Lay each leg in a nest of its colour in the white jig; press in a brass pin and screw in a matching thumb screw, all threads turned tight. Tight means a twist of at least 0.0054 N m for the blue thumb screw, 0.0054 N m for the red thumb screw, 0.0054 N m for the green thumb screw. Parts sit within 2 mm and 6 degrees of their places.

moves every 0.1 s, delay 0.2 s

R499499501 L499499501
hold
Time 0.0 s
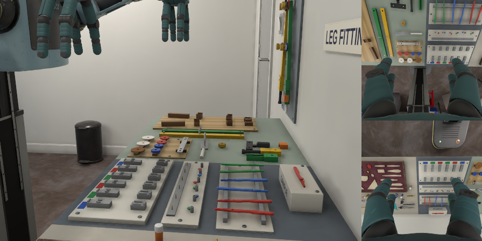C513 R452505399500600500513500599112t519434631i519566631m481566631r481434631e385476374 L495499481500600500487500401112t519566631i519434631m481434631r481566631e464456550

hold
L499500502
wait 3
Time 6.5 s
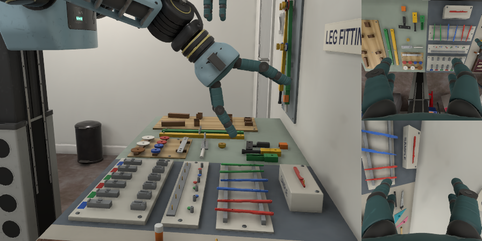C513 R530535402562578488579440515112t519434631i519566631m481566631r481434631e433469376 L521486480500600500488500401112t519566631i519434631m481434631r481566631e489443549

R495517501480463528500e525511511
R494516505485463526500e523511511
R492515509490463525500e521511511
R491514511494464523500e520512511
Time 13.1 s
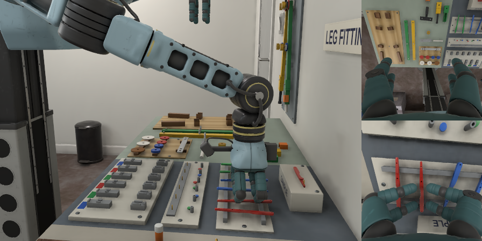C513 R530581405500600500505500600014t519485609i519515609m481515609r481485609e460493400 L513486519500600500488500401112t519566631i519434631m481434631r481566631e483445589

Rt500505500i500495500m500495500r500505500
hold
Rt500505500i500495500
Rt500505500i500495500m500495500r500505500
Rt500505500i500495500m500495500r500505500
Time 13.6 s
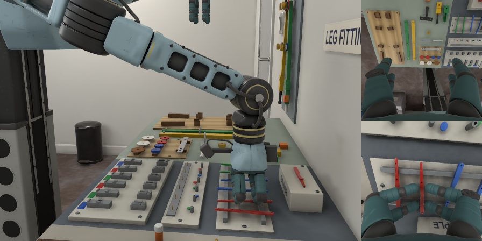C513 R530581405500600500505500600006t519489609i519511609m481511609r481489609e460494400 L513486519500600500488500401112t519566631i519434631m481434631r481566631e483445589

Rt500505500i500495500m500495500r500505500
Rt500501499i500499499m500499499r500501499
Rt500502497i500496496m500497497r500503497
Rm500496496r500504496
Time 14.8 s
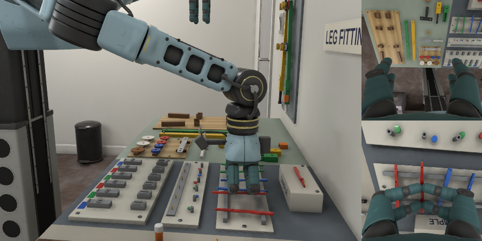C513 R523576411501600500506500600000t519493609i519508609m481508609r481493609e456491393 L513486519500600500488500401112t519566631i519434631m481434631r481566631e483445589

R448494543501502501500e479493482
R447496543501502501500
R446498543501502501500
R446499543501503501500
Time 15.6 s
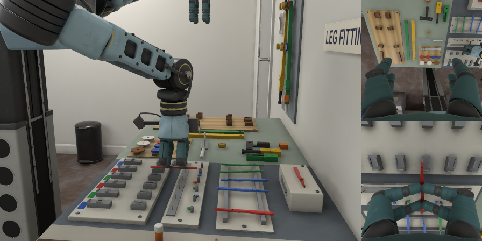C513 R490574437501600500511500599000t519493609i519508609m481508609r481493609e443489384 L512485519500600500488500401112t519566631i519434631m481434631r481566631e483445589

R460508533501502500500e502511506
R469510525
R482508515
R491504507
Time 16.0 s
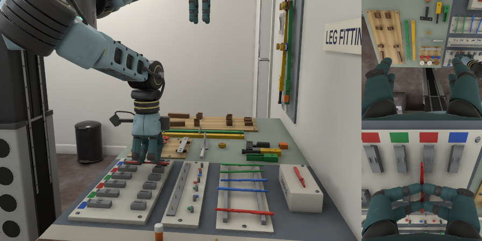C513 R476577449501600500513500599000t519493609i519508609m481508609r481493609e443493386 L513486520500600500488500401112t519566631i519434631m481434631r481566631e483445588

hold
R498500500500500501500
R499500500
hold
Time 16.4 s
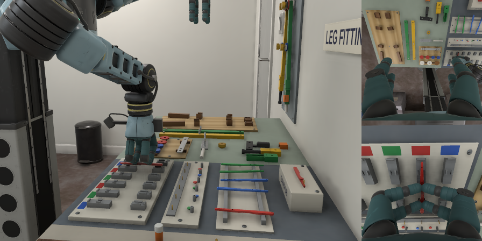C513 R474578450500600500513500599000t519493609i519508609m481508609r481493609e443494386 L513486519500600500488500401112t519566631i519434631m481434631r481566631e483445588

Rm500490492
hold
R499501500
R499503500500499500500
R499504500
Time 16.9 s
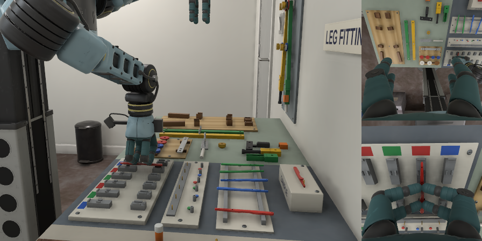C513 R474578450500600500513500599000t519493609i519508609m481507609r481493609e444494386 L513486520500600500488500401112t519566631i519434631m481434631r481566631e483445589

R499503500
R499503500
R498502500
hold
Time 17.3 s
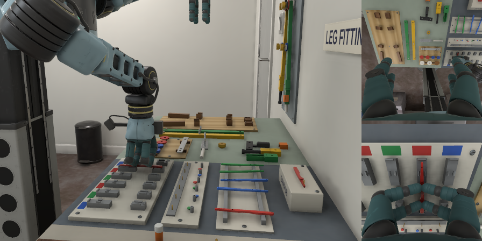C513 R474580450500600500512500599000t519493609i519508609m481507609r481493609e444495386 L513486520500600500488500401112t519566631i519434631m481434631r481566631e483445589

R497500501t500503498i500494496m500495496r500505497
Rt500500499i500501500m500500501r500500501
Rt500498500i500502500m500502500r500498500
Rt500495500i500505500m500505500r500495500
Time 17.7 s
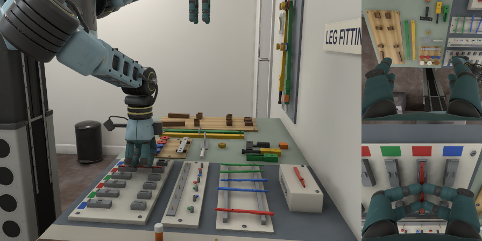C513 R473580450500600500512500599000t519493609i519508609m481508609r481493609e444495386 L513486520500600500488500401112t519566631i519434631m481434631r481566631e483445589

Rt500493500i500506500m500508500r500493500
Rm500505500
hold
Rr500499500
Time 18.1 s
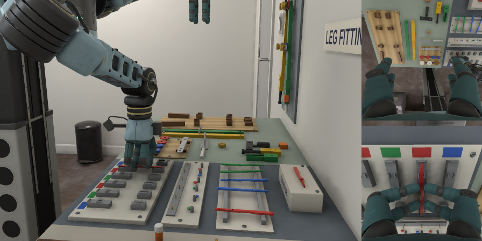C513 R473580450500600500512500599011t519486609i519513609m481514609r481487609e444495386 L512485520500600500488500401112t519566631i519434631m481434631r481566631e483445589

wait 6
R499500499
hold
hold
hold
hold
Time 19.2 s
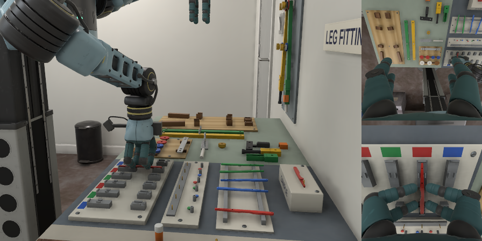C513 R473580450500600500512500599012t519486609i519514609m481514609r481486609e443495386 L513486520500600500488500401112t519566631i519434631m481434631r481566631e483445589

R507494501t500499500i500501500m500501500r500499500
R517488502
R534487504
R548490505
R559494506
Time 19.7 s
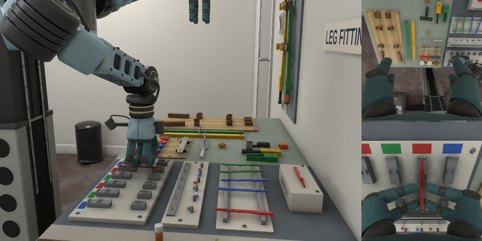C513 R478577451500600500512500599014t519485609i519515609m481515609r481485609e446494387 L512485519500600500488500401112t519566631i519434631m481434631r481566631e483445588

R563496506
R564497506500500499500e532500529
R564498506e532499532
R565498506
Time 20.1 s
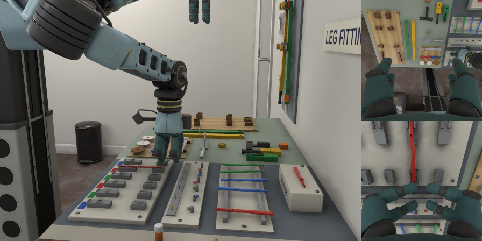C513 R499576453499600500512500599014t519485609i519515609m481515609r481485609e455495396 L513486520500600500488500401112t519566631i519434631m481434631r481566631e483445588

R565499507
R563500506
R558502506
R548504504
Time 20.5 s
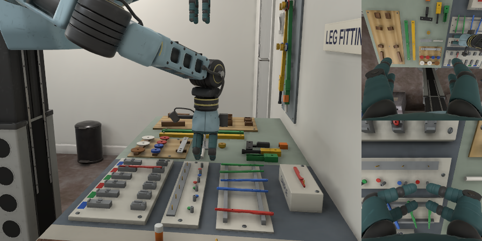C513 R518576455499600500512500599014t519485609i519515609m481515609r481485609e466495409 L513486520500600500488500401112t519566631i519434631m481434631r481566631e483445589

R537506503
R521505502
R509503501
hold
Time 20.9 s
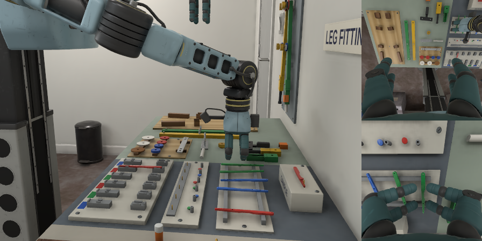C513 R535577456499600501512500599014t519485609i519515609m481515609r481485609e471496423 L513486520500600500488500401112t519566631i519434631m481434631r481566631e483445589

hold
hold
hold
hold
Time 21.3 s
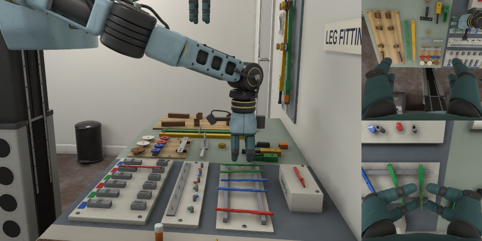C513 R536578457500600500512500599014t519485609i519515609m481515609r481485609e472496424 L513486520500600500488500401112t519566631i519434631m481434631r481566631e483445589

R498503499
R498506499
R498508499
R498508500t500505500i500495500m500495500r500505500
hold
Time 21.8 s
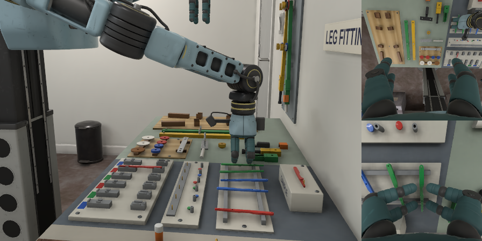C513 R536580456500600500512500599014t519485609i519515609m481515609r481485609e471497425 L513486520500600500488500401112t519566631i519434631m481434631r481566631e483445589

Rt500505500i500495500m500495500r500505500
Rt500505500i500495500m500495500r500505500
Rt500505500i500495500m500495500r500505500
Rt500505500i500495500m500495500r500505500
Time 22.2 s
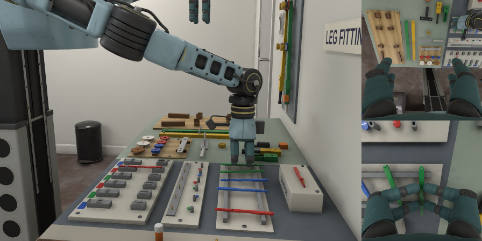C513 R536581456500600500512500599001t519491609i519509609m481509609r481491609e471498425 L513486520500600500488500401112t519566631i519434631m481434631r481566631e483445589

Rt500501499i500497498m500498498r500502498
Rt500502497i500496496m500496496r500504496
Rt500503496i500495495m500495495r500505495
Rt500505497i500493496m500493496r500507496
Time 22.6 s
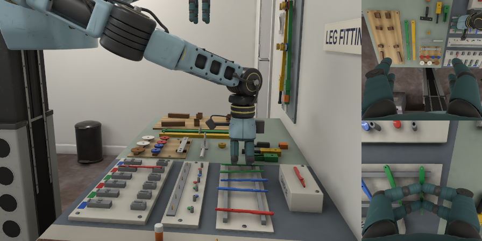C513 R536581456500600500512500599000t519493609i519507609m481507609r481493609e471498425 L513486520500600500488500401112t519566631i519434631m481434631r481566631e483445589

R498498499500501500500i500493495m500492495r500507495
R494491498500506500500t500506497i500492495r500508495
R487484497500515500500t500506496i500491494m500491494r500509494
R475483493500533500500e490493465
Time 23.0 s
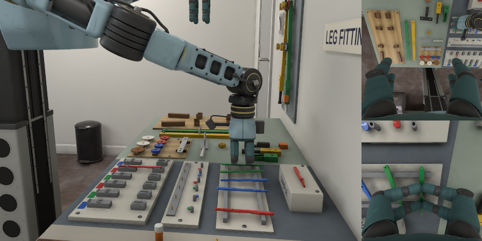C513 R535581456500600500514500599000t519493609i519507610m481507610r481493609e471497424 L513486520500600500488500401112t519566631i519434631m481434631r481566631e483445589

R463486490500550500500t500507495i500490492m500490492r500510493e484495457
R455490487500562500500e478498455 Le499497499
R451493487500566500500e474502458
R451495487501568501500e472503462
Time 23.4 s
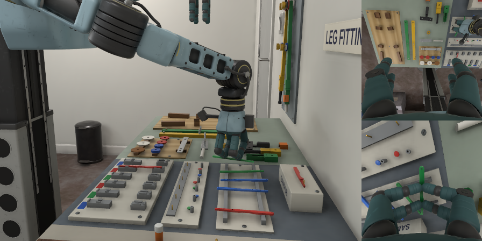C513 R526576454501600500559500581000t519493609i519508610m481507610r481493610e466496411 L513486520500600500488500401112t519566631i519434631m481434631r481566631e483445589

R451496487501568501500i500489491m500489491
R451498487501568501500
R451499487500568501500
R451499487500568501500
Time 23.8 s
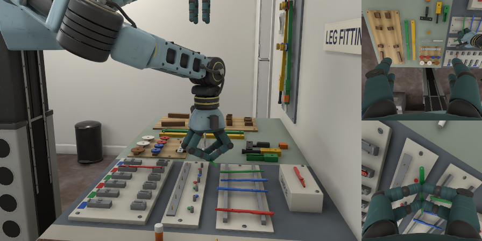C513 R509574449501600500599499515000t519493609i519507610m481507610r481493610e456497398 L513486520500600500488500401112t519566631i519434631m481434631r481566631e482444589

R451500487500568501500
R451501487500568500500e466500478
R452502487500567500500e466498479
R452503487500567500500e465497481
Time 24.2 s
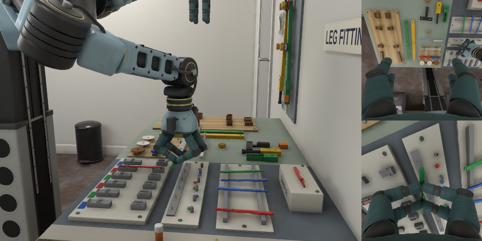C513 R493574444500600500580500439000t519493609i519507610m481507610r481493610e444498389 L513485520500600500488500401112t519566631i519434631m481434631r481566631e482444589

R453504488501566501500e465497483
R458507489501560501500e469498487
R465511491500550501500e476499491
R477509495500532501500
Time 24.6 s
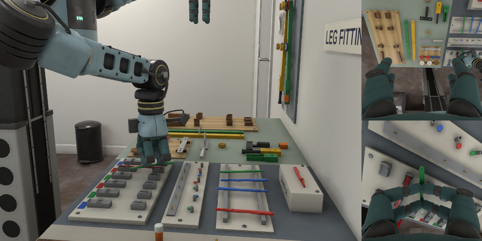C513 R477576440501600500515500401000t519493609i519507610m481507610r481493610e432497382 L512486519500600500488500401112t519566631i519434631m481434631r481566631e482444589

R488505498500516500500
hold
hold
hold
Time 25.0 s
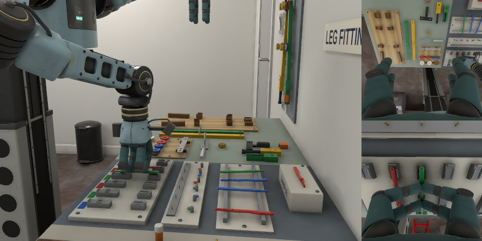C513 R472578438500600500487500401000t519493609i519507610m481507610r481493610e428497381 L513486519500600500488500401112t519566631i519434631m481434631r481566631e482444589

hold
R499500501
R499502501499500501500
R499503501
R499503501
R499503501
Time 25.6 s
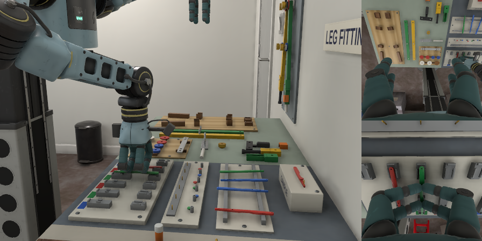C513 R472579438500600500487500401000t519493609i519507610m481507610r481493610e429497381 L513485519500600500488500401112t519566631i519434631m481434631r481566631e482444589

hold
R498501501
R497501501t500505496i500491493m500491493r500507495
Rt500502499i500497498m500497498r500502499
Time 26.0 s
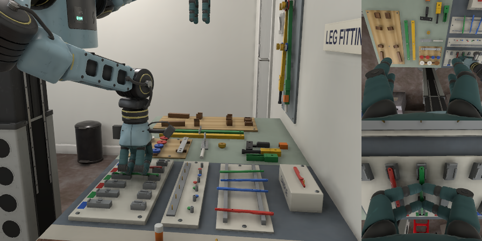C513 R472580438499600499487499401000t519493609i519507610m481507610r481493610e429498382 L512485519500600500488500401112t519566631i519434631m481434631r481566631e482444589

Rt500499500i500501500m500501500r500499500
Rt500497500i500504500m500504500r500497500
Rt500494500i500506500m500506500r500494500
R499500500t500493500i500508500m500506500r500493500
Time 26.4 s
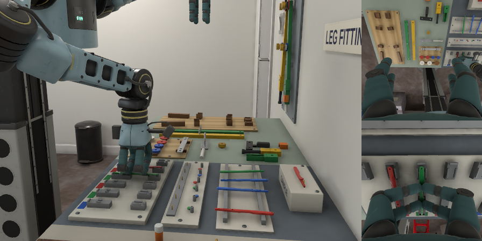C513 R471580439499600499487499401001t519491609i519509610m481509610r481492610e429498381 L512486520500600500488500401112t519566631i519434631m481434631r481566631e482444589

Ri500505500
Ri500502499m500502499r500498499
Rt500500499
Rt500501500
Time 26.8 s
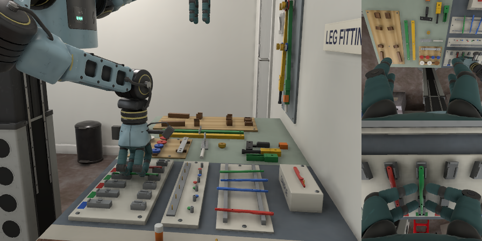C513 R471580439499600500487499401012t519486609i519514609m481514609r481486609e429498381 L513486519500600500488500401112t519566631i519434631m481434631r481566631e482444589

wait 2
R508493501500487499500t500499500i500501500m500501500r500499500
R518488502500472500500
R529487503500455500500
R537491505500443500500r500499500
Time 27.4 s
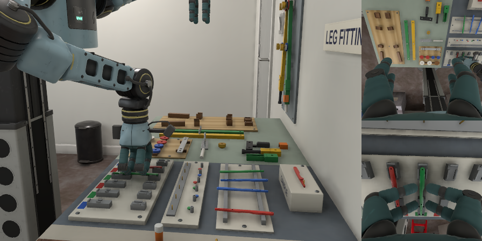C513 R475578439500600500506500400013t519485609i519515609m481515609r481486609e430498382 L512485519500600500488500401112t519566631i519434631m481434631r481566631e482444589

R541494505500436500500e530499512
R543496505501434500500e533497514
R543497504501433500500
R543498504500433499500
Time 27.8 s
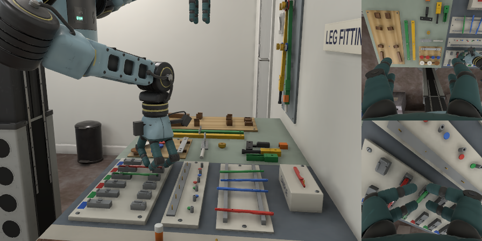C513 R487576440499600500564500423014t519485609i519515609m481515609r481485609e439497386 L513486519500600500488500401112t519566631i519434631m481434631r481566631e482444589

R543498504500432499500
R543498504500432499500
R543499505500432500500
R543499505500432500500e531494524
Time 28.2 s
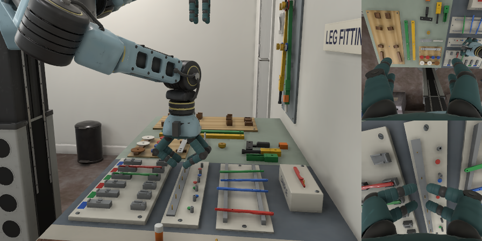C513 R502576442499600500600501492014t519485609i519515609m481515609r481485609e450497392 L513485519500600500488500401112t519566631i519434631m481434631r481566631e482444589

R543500505500432499500
R543500504500432499500
R543500504500433499500
R542501504500434499500
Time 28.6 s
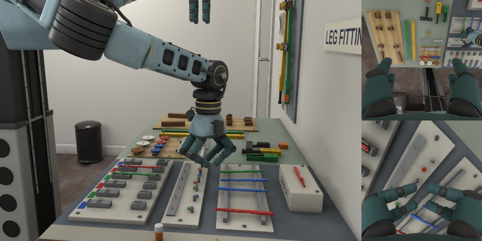C513 R517576443499600500576501566014t519485609i519515609m481515609r481485609e459495400 L513486520500600500488500401112t519566631i519434631m481434631r481566631e482444589

R539504504500439499500
R533506504500447499500
R521505503500464499500
hold
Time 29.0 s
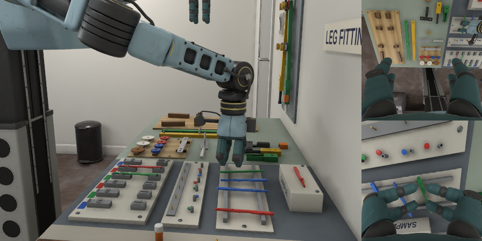C513 R531577445499600500513500599014t519485609i519515609m481515609r481485609e467495412 L513486520500600500488500401112t519566631i519434631m481434631r481566631e482444589

hold
hold
hold
R499500500
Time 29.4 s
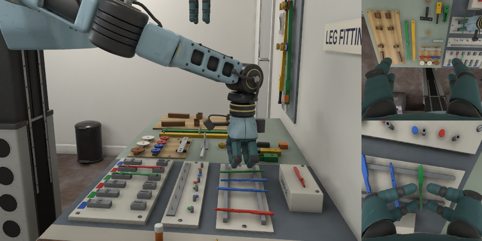C513 R533578445500600500497500600014t519485609i519515609m481515609r481485609e468495415 L512485520500600500488500401112t519566631i519434631m481434631r481566631e482444589

hold
hold
R499503499
R499506499500501500500
R499508499
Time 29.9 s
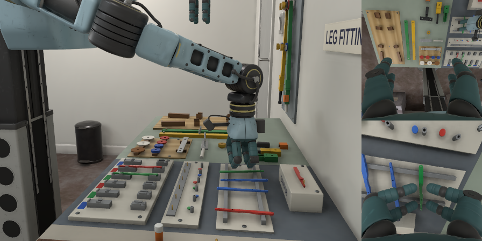C513 R534578445500600500497500600014t519485609i519515609m481515609r481485609e468496415 L513486520500600500488500401112t519566631i519434631m481434631r481566631e482444589

R499508500t500505500i500495500m500495500r500505500
hold
Rt500505500m500495500r500505500
Rt500505500i500495500m500495500r500505500
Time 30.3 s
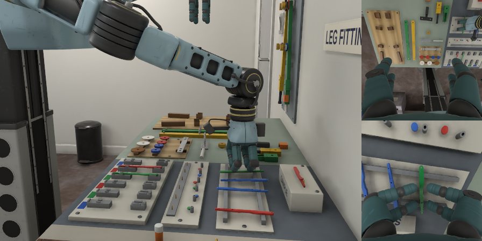C513 R534581445500600500498500600010t519487609i519513609m481513609r481487609e469497416 L513486520500600500488500401112t519566631i519434631m481434631r481566631e482444589

Rt500505500i500495500m500495500r500505500
Rt500505500i500495500m500495500r500505500
Rt500501500i500499500m500499500r500501500
Rt500502498i500496497m500496497r500503497
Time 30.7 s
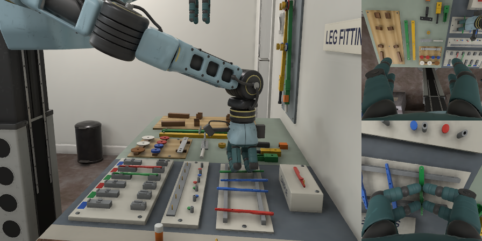C513 R534581445500600500498500600000t519493609i519508609m481507609r481492609e469497416 L513486520500600500488500401112t519566631i519434631m481434631r481566631e482444589

Rt500503496i500495495m500495495r500505495
Rt500505496i500493495m500493495r500506495
R498498500500501500500r500507495
R495492498500505500500i500492495m500492494
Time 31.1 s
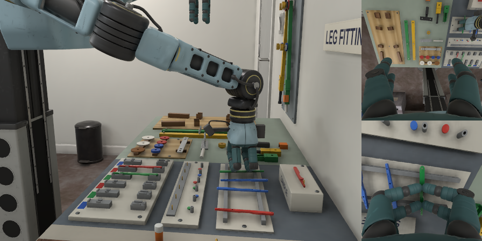C513 R534581445500600500498500600000t519493609i519508609m481507609r481493609e469497416 L513486520500600500488500401112t519566631i519434631m481434631r481566631e482444589

R490485496500513500500t500506496i500492494m500491494r500508495e497491484
R478483490500529500500e489490470
R467486485500545500500t500507495i500490493m500490492r500509494e481492462
R459490482500557500500e474496459
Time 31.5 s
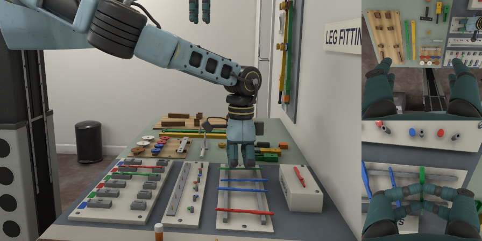C513 R531578444500600500512500599000t519493609i519508609m481507610r481493609e467495411 L513486520500600500488500401112t519566631i519434631m481434631r481566631e482444589

R456492481500562500500e470498461
R455495480501563501500e469498464
R455496480501564501500
R455497480501564501500
